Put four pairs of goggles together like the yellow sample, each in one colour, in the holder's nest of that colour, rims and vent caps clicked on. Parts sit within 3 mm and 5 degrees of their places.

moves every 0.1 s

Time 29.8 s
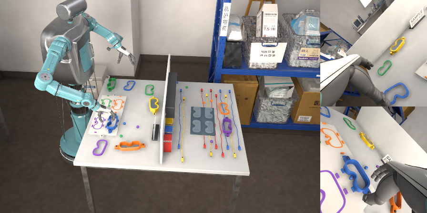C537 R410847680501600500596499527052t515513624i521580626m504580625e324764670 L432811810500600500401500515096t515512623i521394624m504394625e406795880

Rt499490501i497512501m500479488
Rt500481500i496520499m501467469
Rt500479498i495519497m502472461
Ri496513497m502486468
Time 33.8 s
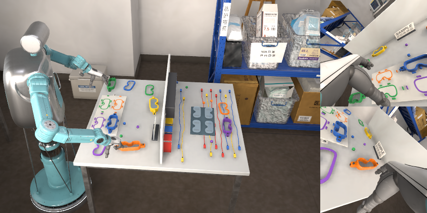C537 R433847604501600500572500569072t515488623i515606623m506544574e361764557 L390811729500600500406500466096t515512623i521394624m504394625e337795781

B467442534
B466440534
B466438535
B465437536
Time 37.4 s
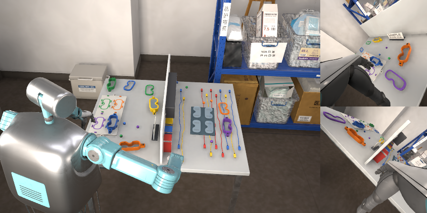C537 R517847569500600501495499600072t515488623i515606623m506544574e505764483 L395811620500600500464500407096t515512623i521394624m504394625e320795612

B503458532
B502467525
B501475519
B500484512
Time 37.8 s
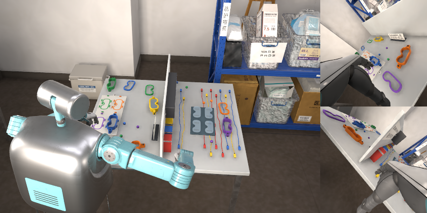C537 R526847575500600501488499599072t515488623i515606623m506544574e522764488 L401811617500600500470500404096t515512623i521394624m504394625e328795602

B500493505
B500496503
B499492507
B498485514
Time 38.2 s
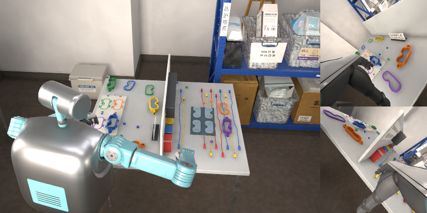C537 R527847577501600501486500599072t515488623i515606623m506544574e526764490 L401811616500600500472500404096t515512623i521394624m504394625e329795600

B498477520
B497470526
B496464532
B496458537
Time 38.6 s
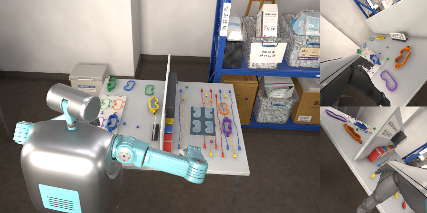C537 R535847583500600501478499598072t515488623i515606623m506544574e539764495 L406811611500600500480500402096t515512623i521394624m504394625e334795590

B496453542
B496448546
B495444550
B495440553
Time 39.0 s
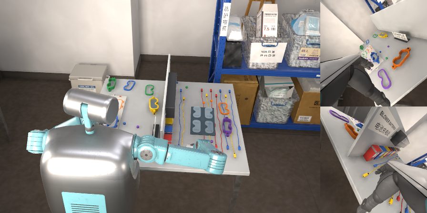C537 R545847594500600501464500593072t515488623i515606623m506544574e561764508 L414811604500600500495500400096t515512623i521394624m504394625e345795574

B495436557
B496433560
B496431562
B495430563
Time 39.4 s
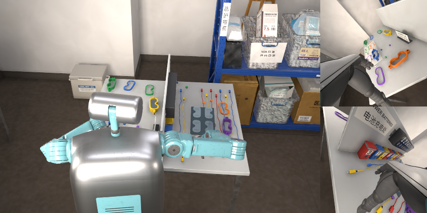C537 R556847612500600501448500585072t515488623i515606623m506544574e587764529 L425811597500600500513500401096t515512623i521394624m504394625e363795555

B495428564
B495428564
B495428564
B495429563
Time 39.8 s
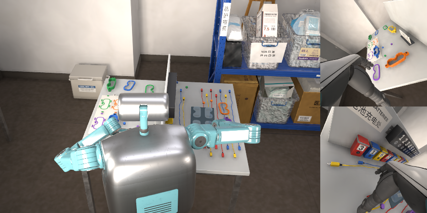C537 R564847631500600501432499573072t515488623i515606623m506544574e610764556 L438811591500600500532500405096t515512623i521394624m504394625e385795538

B496430562
B496433560
B495435558
B495439555
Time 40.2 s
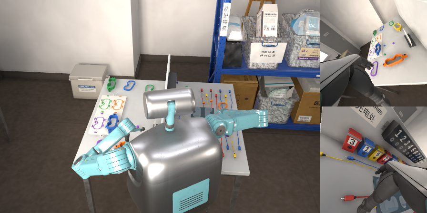C537 R568847651500600501420500560072t515488623i515606623m506544574e627764586 L451811589500600500549500413096t515512623i521394624m504394625e409795527

B495443551
B496447547
B496452543
B496458538
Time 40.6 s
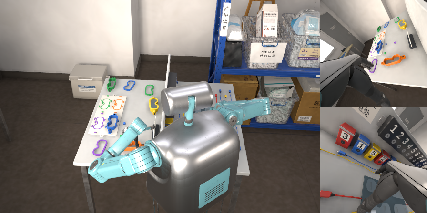C537 R568847667500600500412499548072t515488623i515606623m506544574e636764611 L462811589500600500560500420096t515512623i521394624m504394625e429795521

B496464533
B497469527
B498476522
B498482516
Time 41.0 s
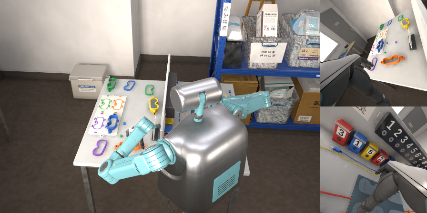C537 R567847675499600500409499541072t515488623i515606623m506544574e639764627 L467811589500600500566500425096t515512623i521394624m504394625e441795519

B499489510
hold
hold
hold
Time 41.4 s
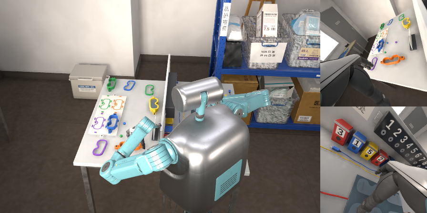C537 R567847676500600501408499540072t515488623i515606623m506544574e640764630 L467811589500600500567500426096t515512623i521394624m504394625e444795519

R499508510500494500500t500505502i500494502
R497518520500487499500t500511502i500489502
R494528528500480499500t500511501i500489501
R492533529500478500500t500511499i500489497
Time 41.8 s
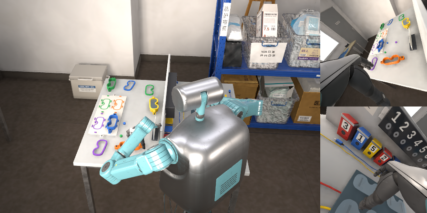C537 R566855685500600500402500521054t515499625i515594625m506543574e633779630 L468811589500600500567500426096t515512623i521394624m504394625e444795519

R492531521500483500500t500509495i500489491
R495525512500490500500t500510490i501487484
R500514505t500511484i500496492
Rt500505491i500497493
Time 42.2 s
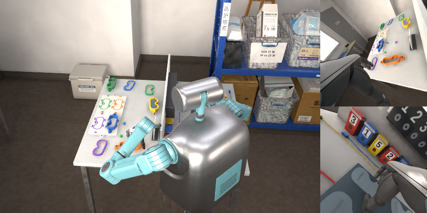C537 R563864689500600500400500508034t516513612i515581612m506543574e619790632 L468811589500600500567500426096t515512623i521394624m504394625e444795519

R501500500501500499500t500503494i500499498
Rt500501501i501496497m500500499
Rt500501497i500499498m500501500
Rt500501500i500499500m500500499
Rt500504500i500497500m500500498
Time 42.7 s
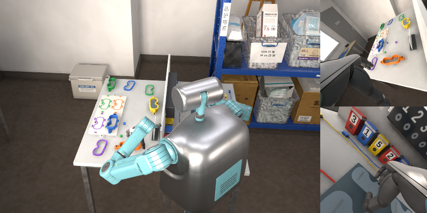C537 R564864689500600500400500508031t516515609i516578609m506544574e619790632 L468811589500600500567500426096t515512623i521394624m504394625e444795519

Rt500500499i500501500m500500501
Ri500502499m500500501
R501502500
R502505499
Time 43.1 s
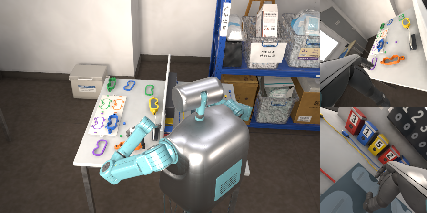C537 R564864689500600500400500508031t516515608i516579608m506544574e619790632 L468811589500600500567500426096t515512623i521394624m504394625e444795519

R502507498
R501507499
R500506500t501505498i501495499
R499505500
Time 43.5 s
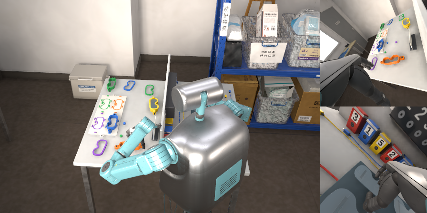C537 R564867689500600500400500508030t516516607i516578608m506544574e618791632 L468811589500600500567500426096t515512623i521394624m504394625e444795519

R500504500
R500502500t500504500i500495500
Ri500495500
Ri500495500
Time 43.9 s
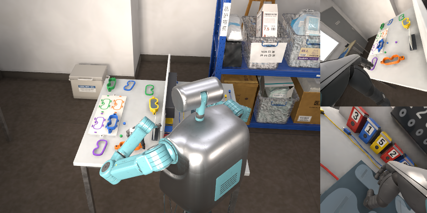C537 R564868689500600500400500508021t516521606i517571608m506544574e617792632 L468811589500600500567500426096t515512623i521394624m504394625e444795519

Rt500498500i500499500
Rt500500499i500498499m500500499
Rt500503499i500497498m500500497
Rt501505499i501496498
Rt500503500i500498500m500500497
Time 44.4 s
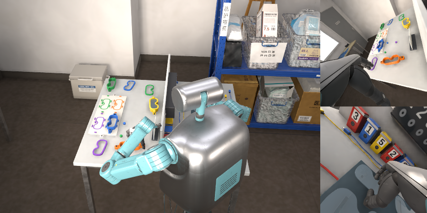C537 R564867689500600500400500508020t517522606i517570607m506544571e618792632 L468811589500600500567500426096t515512623i521394624m504394625e444795519

R500498499t500503500i500497500m500500497
R499489496t500503499m500500497
R497478491500498500500i501495499m500500497
R493473476500495501500
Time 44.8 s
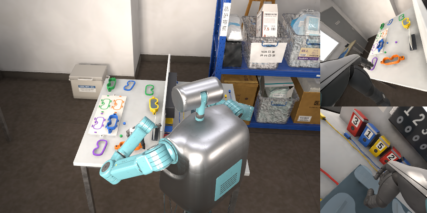C537 R563862686500600501400500506019t517522607i517570608m506544567e621790631 L468811589500600500567500426096t515512623i521394624m504394625e444795519

R489474458499493501500t500504499i501494498m500500498
R485480445499491500500
R483484440499489500500t500505498i501493497m500501498
R482487438499489500500e518479498
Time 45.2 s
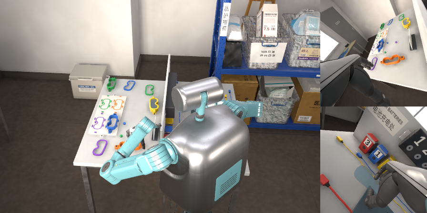C537 R557854664500600500400500493020t517522607i517570608m506545565e633781628 L468811589500600500567500426096t515512623i521394624m504394625e444795519

R482488439500489501500i501493498m500501498
R481489439500488501500
R480489439499487501500
R478490439499486500500
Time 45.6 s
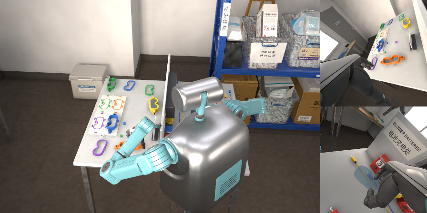C537 R549849638500600500403500475020t517522607i517570608m506545564e637776628 L468811589500600500567500426096t515512623i521394624m504394625e444795519

R477492440499485500500
R475493441499484500500
R474495443499483501500
R473496446500482501500
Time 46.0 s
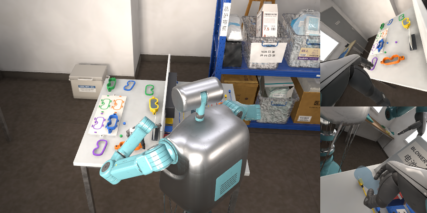C537 R539846614499600500412499453020t517522607i517570608m506545564e631787626 L468811589500600500567500426096t515512623i521394624m504394625e444795519

R474497451500483500500
R479498462500486500500
R486499474499490500500
R493500487499495500500
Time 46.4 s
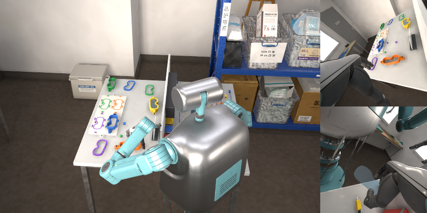C537 R531846600500600500421500438020t517522607i517570608m506545564e620798624 L468811589500600500567500426096t515512623i521394624m504394625e444795519

hold
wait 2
R500500500
hold
B498505499
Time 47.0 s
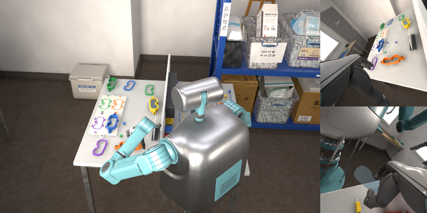C537 R531846599500600499422499438020t517522607i517570608m506545564e619799624 L468811589500600500567500426096t515512623i521394624m504394625e444795519

B495514496
B491525493
B488536490
B485545488
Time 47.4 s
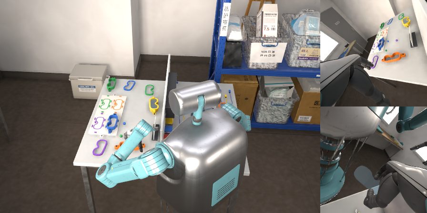C537 R527846591499600499420499440020t517522607i517570608m506545564e616799614 L464811582500600500566500425096t515512623i521394624m504394625e438795512

B482552486
B480557485
B480560483
B479562482
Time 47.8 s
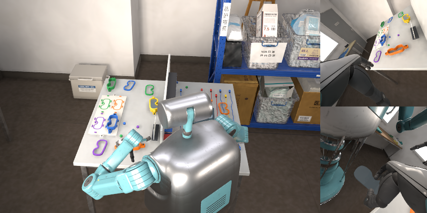C537 R517846569499600499418499443020t517522607i517570608m506545564e607799588 L454811563500600500562500422096t515512623i521394624m504394625e425795495

B479563483
B480561484
B481557484
B483551485
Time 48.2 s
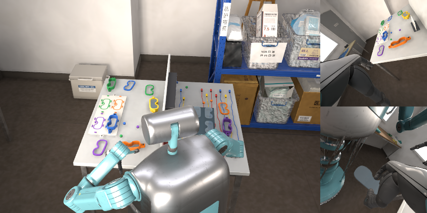C537 R505846546500600500415499448020t517522607i517570608m506545564e596799561 L441811544500600500558500419096t515512623i521394624m504394625e410795477

B485544488
B488535490
B491526493
B494516495
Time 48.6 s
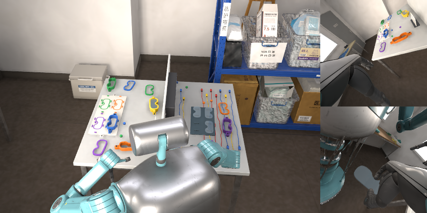C537 R497846533500600500413500450020t517522607i517570608m506545564e589799545 L433811532500600500556500417096t515512623i521394624m504394625e400795467

B498507499
B505505504
B513510512
B521519519
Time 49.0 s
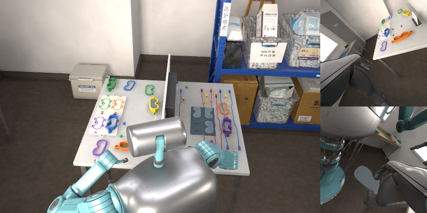C537 R494846532499600500414499449020t517522607i517570608m506545564e584799545 L430811531500600500557500418096t515512623i521394624m504394625e396795465

B528528526
B534535532
B540541536
B543544540
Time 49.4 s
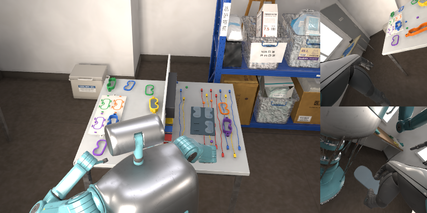C537 R467846535499600499419499441020t517522607i517570608m506545564e556799556 L403811527500600500564500423096t515512623i521394624m504394625e376795458

B545546542
B546547543
B546547543
B544544541
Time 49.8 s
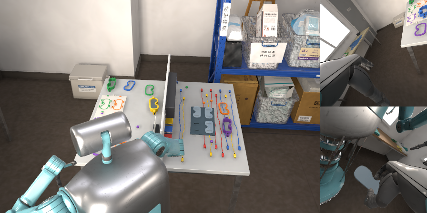C537 R429846533500600499427499431020t517522607i517570608m506545564e514799566 L367811518500600500573500432096t515512623i521394624m504394625e349795446

B540540538
B535535533
B529529527
B523522521
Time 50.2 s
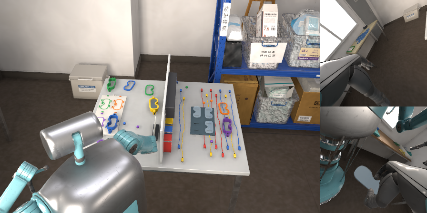C537 R399846529500600499435500424020t517522607i517570608m506545564e481799570 L339811507500600500580500440096t515512623i521394624m504394625e329795434

B515515514
B507506506
B504497502
B508489504
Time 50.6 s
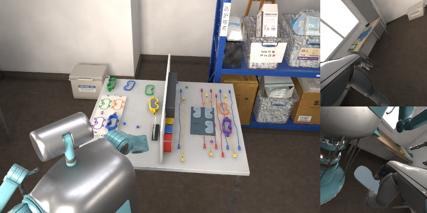C537 R392846528500600500437500423020t517522607i517570608m506545564e473799572 L332811504500600500582500442096t515512623i521394624m504394625e324795431

B517480508
B525472512
B532465515
B537459517
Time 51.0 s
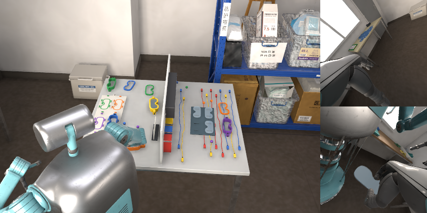C537 R389846542500600499439499421020t517522607i517570608m506545564e468799588 L330811516500600500583500445096t515512623i521394624m504394625e324795443

B541455519
B543453521
B544452521
B543452520
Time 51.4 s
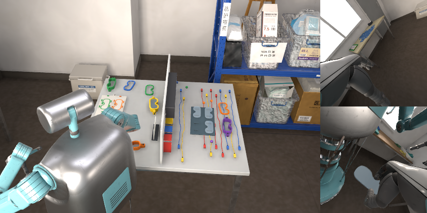C537 R380846567500600499444499417020t517522607i517570608m506545564e457799617 L323811538500600500587500450096t515512623i521394624m504394625e322795464

B540455519
B536459517
B531465515
B525472512
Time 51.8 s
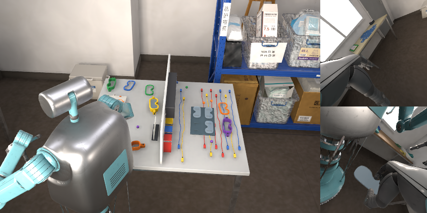C537 R372846589500600499449499414020t517522607i517570608m506545564e446799643 L317811557500600500589500455096t515512623i521394624m504394625e319795482

B518480509
B510489505
hold
hold
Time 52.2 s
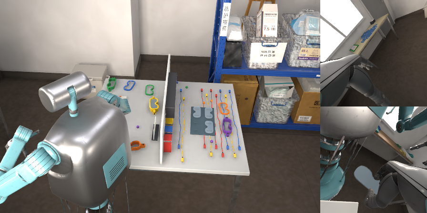C537 R369846595500600499450499413020t517522607i517570608m506545564e442799651 L314811563500600500590500456096t515512623i521394624m504394625e318795488

hold
hold
hold
hold
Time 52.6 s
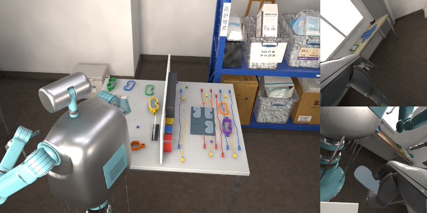C537 R369846595500600499450499413020t517522607i517570608m506545564e442799651 L314811562500600500590500456096t515512623i521394624m504394625e318795488

hold
Re501503497
Re504509490
Re507515483
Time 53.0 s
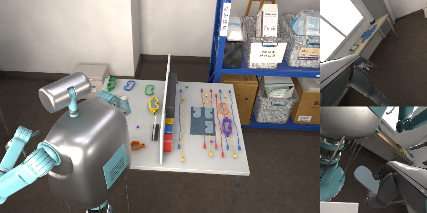C537 R369846595500600499450499413020t517522607i517570608m506545564e442800649 L314811562500600500590500456096t515512623i521394624m504394625e318795488

Re507518479
R501500502e508516479
R503500512500503500500e512504491
R507500525500506500500e518490505
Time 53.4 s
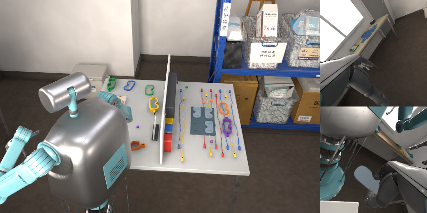C537 R370846597500600499449499414020t517522607i517570608m506545564e446806642 L314811562500600500590500456096t515512623i521394624m504394625e318795488

R511500541501509500500e526477515
R515500552501512500500e531469518
R516500559500514500500e532464518
R517501561500514500500e530463516
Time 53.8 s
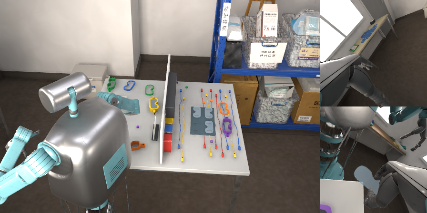C537 R375846617500600499436499423020t517522607i517570608m506545564e459794649 L314811562500600500590500456096t515512623i521394624m504394625e318795488

R517500562501514500500e526464512
R517500562501515499500e522471506
R519501561500515499500e520479500
R522503560499516500500
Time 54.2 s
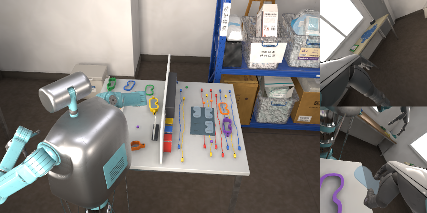C537 R383846642500600499421500439020t517522607i517570608m506545564e468782652 L314811562500600500590500456096t515512623i521394624m504394625e318795488

R525504559499517500500
R528505558499518499500e514504486
R531506557498519499500
R534508555497520499500
